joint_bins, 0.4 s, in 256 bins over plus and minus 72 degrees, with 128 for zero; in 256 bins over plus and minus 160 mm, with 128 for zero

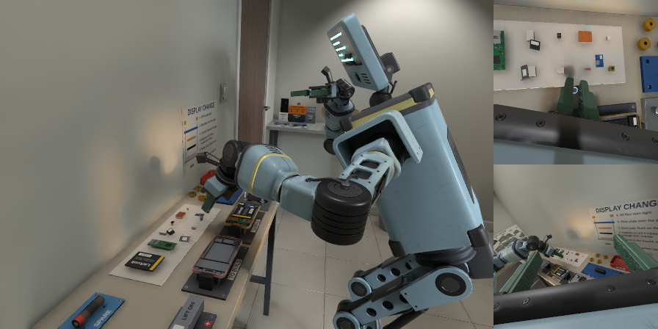R joints 91 23 -21 139 -118 74 35, 416 -36 369, 50 86 -7, 85 -51 -11, 110. L joints -6 83 40 120 -106 67 32, 474 472 70, 53 -3 -85, 5 -100 6, 9. Torso joints 372. Base. Camera -43 1112 459, 50 -81 -30, -85 -53 4

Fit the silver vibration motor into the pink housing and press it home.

129 128 128 128 128 128 128 255 122 91 160 132 143 154 79 20 127 128 128 128
